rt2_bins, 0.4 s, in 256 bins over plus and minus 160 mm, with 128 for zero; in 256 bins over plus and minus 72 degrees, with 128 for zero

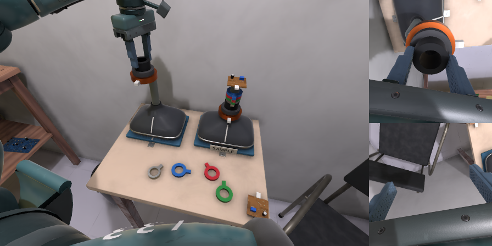R 398 -316 473, 0 0 -100, 0 100 0, 110. L 512 344 319, -1 1 -100, -99 15 1, 48. Base. Head 23 44. Camera 105 32 537, 66 28 -69, 39 -92 0

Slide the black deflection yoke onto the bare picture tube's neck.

0 128 128 128 128 128 128 0 153 125 114 128 128 128 166 128 128 128 128 128
